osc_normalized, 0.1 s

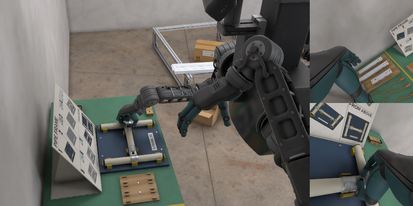R 428 -388 796, -1 0 -100, 83 -56 -1, 5, tips 17 33 107, 18 61 108, 7 44 66, -10 41 59. L 293 246 1296, 0 0 -100, -100 0 0, 96, tips 15 12 123, 21 -106 124, 4 -106 125, -13 -107 122. Base. Camera 544 908 1848, -15 -80 -58, -99 17 2

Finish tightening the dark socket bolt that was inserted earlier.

[0.000, 0.000, 0.000, 0.000, 0.000, 0.000, 0.90, 0.000, 0.000, 0.000, 0.000, 0.000, 0.000, 0.000, -0.004, 0.008, 0.000, -0.007, 0.012, 0.000, 0.000, 0.000, 0.000, 0.000, 0.000, -1.00, 0.000, 0.000, 0.000, 0.000, 0.000, 0.000, 0.000, 0.000, 0.000, 0.000, 0.000, 0.000, 0.000, 0.000, 0.000]
